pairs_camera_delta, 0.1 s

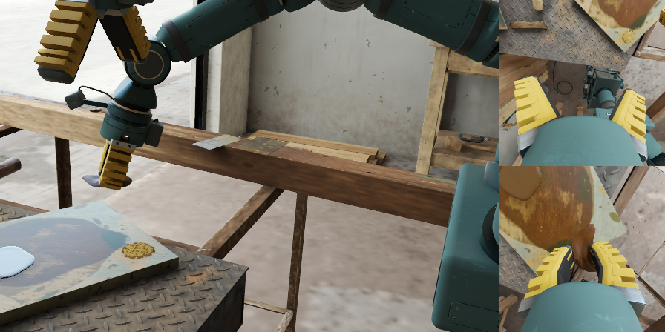R -224 15 957, -34 91 25, -25 -34 91, 25. L -152 -97 601, -5 94 34, 37 -30 88, 87. Camera 1254, 5 -94 -34

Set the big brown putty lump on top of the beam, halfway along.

R: position x=+8 y=-25 z=+48 rotation rx=-0.4 ry=+6.1 rz=+2.2 grip=-2 | L: position x=+0 y=+0 z=+0 grip=+1
